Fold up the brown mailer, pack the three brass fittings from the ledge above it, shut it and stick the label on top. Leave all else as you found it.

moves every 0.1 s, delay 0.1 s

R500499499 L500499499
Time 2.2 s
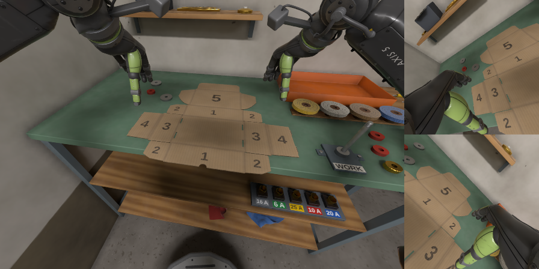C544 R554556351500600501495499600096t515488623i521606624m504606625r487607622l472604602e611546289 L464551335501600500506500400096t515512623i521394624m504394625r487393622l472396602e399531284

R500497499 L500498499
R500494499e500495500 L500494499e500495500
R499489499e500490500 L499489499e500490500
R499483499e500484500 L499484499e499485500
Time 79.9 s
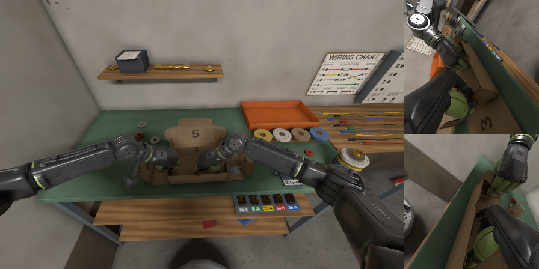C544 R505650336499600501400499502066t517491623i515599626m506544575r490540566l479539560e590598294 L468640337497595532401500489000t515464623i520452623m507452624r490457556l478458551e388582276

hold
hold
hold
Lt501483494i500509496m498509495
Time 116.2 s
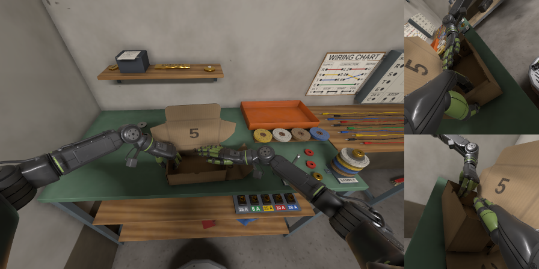C544 R515650345447585499420450534028t549606574i527643597m504653602r483645598l461623586e598612276 L467641340504600502401504487017t516468624i523436624m506436624r490456556l478458551e394582282

Rt500501500 Lr499500500
Lt500499500r500500499
Lt499500500m500502499r500500498
Rt499500500 Lt499501500m500503499
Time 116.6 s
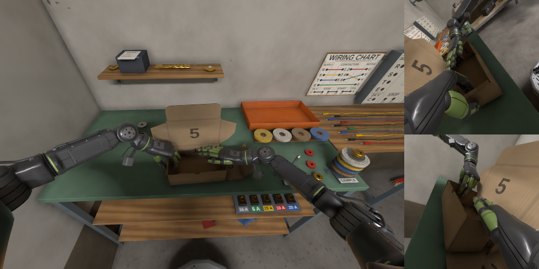C544 R515650345447585499420450534028t551606574i527643597m504653602r483645598l460623586e598612276 L466640340507600502401507486015t517466624i523436624m506436624r489457556l478458551e394582282

Rt502498500 Lt499502500i500502500
Rt499500500 L500500500r500500499
Rt502499500 L501501500t500502500
Rt500500501 Lt500502500r500500499
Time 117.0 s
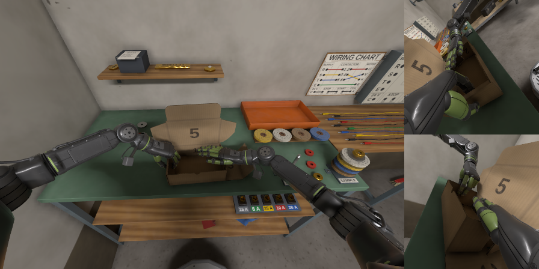C544 R515650345447585499420450534028t552605574i527643597m504653602r483645598l461623586e598612276 L467640340507600501401507486016t516468624i523437624m506437624r489457555l478458550e394582282

Lm500502499
Rt499500500l498499499 Lr500500499
Rt501499500
Rt501499500 Lt499497501i501497501m500497502r501503511l501503509
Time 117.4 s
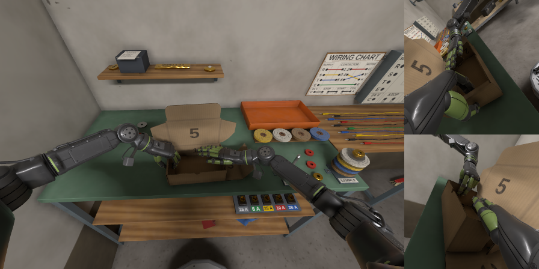C544 R515650345447585500420450534028t552605574i527643597m504653602r483645598l460623586e598612276 L467640340507600501401507486017t516469624i523438624m506438623r490457555l478458550e394582282

Rl499498501 L499500500500500499500m500496502
Rl499499501 L499499500500500498500t499497501
Lt500495500i500499500
Rl499500500 Lt500494500
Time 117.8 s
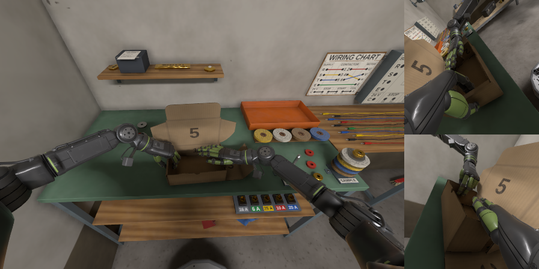C544 R516650345447585499420450534029t553605574i527643597m504653602r483645598l460621585e598612276 L466640340508600501401509486018t515467625i524434625m506434625r491460565l479461559e394583281

Lt500498499i500501500
Lt501488496i499507499m500506498r499500499l500499499
Lt502478491i498512497m500511496r500500497l501500497
Rl500501500 Lt503472487i498514495m499513494
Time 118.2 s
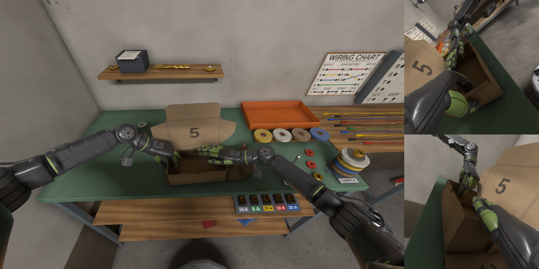C544 R516650345447585499420450534029t553605574i527643597m504653602r483645598l460621585e598612276 L466640340509600502401509486016t515465625i524435625m506434625r490460565l479461559e394583281

Lm499509496r500500497l501500497
Rl500500501 Lt503474488m500506498r500500497l501500497
Rl500499502 Li499507498r500500497
Ll500500498
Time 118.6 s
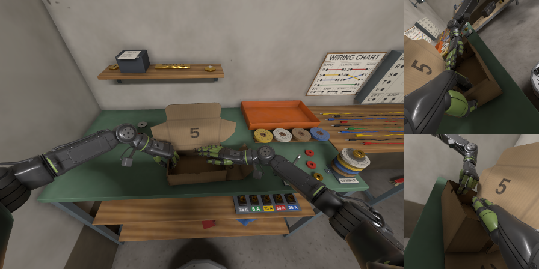C544 R516650345447585499420450534029t553605574i527643597m504653602r483645598l460622585e598612276 L466640340508600502401508487004t515460623i523442623m506441622r490459562l479461556e394583281

Rl499500500 Lr500499497l500500498
Rl499501499 L503501500t502476489l500499498
L503504499r499499497
L503506499
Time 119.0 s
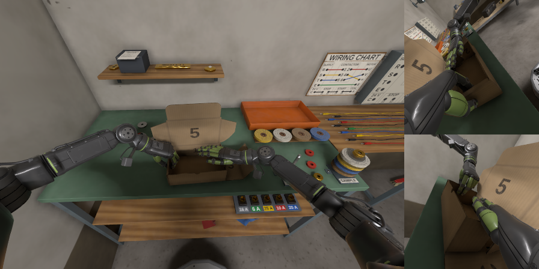C544 R516650345447585500420450534029t553605574i527643597m504653602r483645598l460622586e598612276 L466640340509600502401509486004t515460623i523441624m507441623r490458558l479460553e394583281

L503508499
Rl499501499 L503511499m499506498r500499498l500499499
L503513499
Rl499501498 L503516499t503476488i499508497m499507497
